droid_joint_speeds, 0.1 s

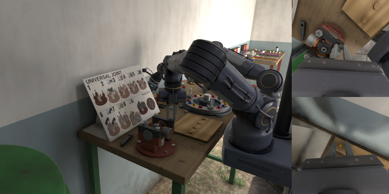R joints 5 67 22 54 -37 36 -11, 749 -94 900, 48 28 -83, 50 -86 0, 27. L joints 62 38 85 120 -58 78 -9, 362 237 982, 0 0 -100, -84 -54 0, 16. Torso joints 533. Base. Camera -44 1003 1375, 54 -77 -34, -82 -58 1

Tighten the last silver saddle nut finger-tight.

[0.00, 0.00, 0.00, 0.00, 0.00, 0.00, 0.00, 0.75, 0.01, 0.36, 0.25, 0.00, -0.21, 0.34, -2.07, 0.92, 0.001, 0.000, 0.000, 0.00]
